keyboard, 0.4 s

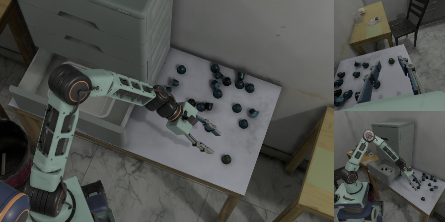R 208 1809 646, 70 65 -28, -36 0 -93, 60. Camera 1925, 3 92 39, 100 -3 0

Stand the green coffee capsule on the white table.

esc
